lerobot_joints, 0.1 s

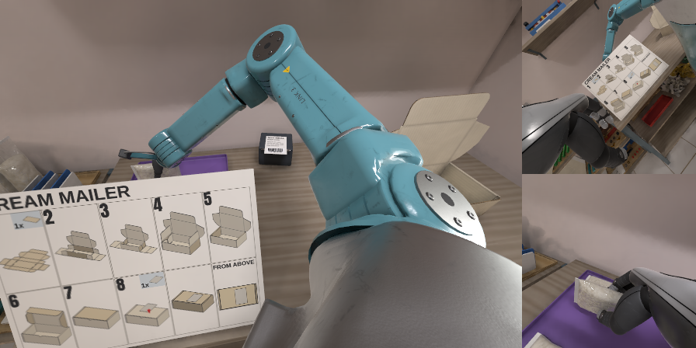R joints -55 134 36 96 43 -48 142, 646 -372 73, 39 21 -90, 57 -82 6, 17, tips 16 35 122, 24 64 125, 5 68 125. L joints 42 68 0 133 106 -82 -9, 380 242 235, 6 -12 -99, -46 88 -14, 49, tips 15 -15 124, 21 -79 125, 4 -79 126. Torso joints 232. Base. Head -62 40. Camera 140 -75 495, 36 -68 -64, -88 -47 0
{"right_j1.pos": -55.2, "right_j2.pos": 133.5, "right_j3.pos": 35.6, "right_j4.pos": 96.0, "right_j5.pos": 43.1, "right_j6.pos": -47.5, "right_j7.pos": 142.0, "right_grip.pos": 17, "right_thumb_x.pos": 16.3, "right_thumb_y.pos": 34.7, "right_thumb_z.pos": 122.2, "right_index_x.pos": 23.6, "right_index_y.pos": 64.5, "right_index_z.pos": 125.4, "right_middle_x.pos": 4.9, "right_middle_y.pos": 68.0, "right_middle_z.pos": 124.7, "left_j1.pos": 41.7, "left_j2.pos": 68.3, "left_j3.pos": -0.4, "left_j4.pos": 132.7, "left_j5.pos": 105.7, "left_j6.pos": -81.7, "left_j7.pos": -8.7, "left_grip.pos": 51, "left_thumb_x.pos": 15.3, "left_thumb_y.pos": -14.8, "left_thumb_z.pos": 124.1, "left_index_x.pos": 21.0, "left_index_y.pos": -79.1, "left_index_z.pos": 125.5, "left_middle_x.pos": 4.4, "left_middle_y.pos": -79.3, "left_middle_z.pos": 125.6, "t1.pos": 231.9, "forward.pos": 0.0, "left.pos": 0.0, "turn_left.pos": 0.0, "pan.pos": -62.0, "tilt.pos": 40.1}

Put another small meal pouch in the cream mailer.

{"right_j1.pos": -47.2, "right_j2.pos": 125.1, "right_j3.pos": 32.1, "right_j4.pos": 104.6, "right_j5.pos": 46.4, "right_j6.pos": -49.6, "right_j7.pos": 137.4, "right_grip.pos": 2, "right_thumb_x.pos": 20.0, "right_thumb_y.pos": 64.0, "right_thumb_z.pos": 108.6, "right_index_x.pos": 20.2, "right_index_y.pos": 41.7, "right_index_z.pos": 116.1, "right_middle_x.pos": 4.7, "right_middle_y.pos": 58.4, "right_middle_z.pos": 121.3, "left_j1.pos": 41.7, "left_j2.pos": 68.2, "left_j3.pos": -0.4, "left_j4.pos": 132.6, "left_j5.pos": 105.6, "left_j6.pos": -81.7, "left_j7.pos": -8.8, "left_grip.pos": 51, "left_thumb_x.pos": 15.3, "left_thumb_y.pos": -15.2, "left_thumb_z.pos": 124.1, "left_index_x.pos": 21.1, "left_index_y.pos": -78.7, "left_index_z.pos": 125.4, "left_middle_x.pos": 4.4, "left_middle_y.pos": -78.9, "left_middle_z.pos": 125.5, "t1.pos": 232.0, "forward.pos": 0.0, "left.pos": -0.1, "turn_left.pos": 0.0, "pan.pos": -61.9, "tilt.pos": 40.1}
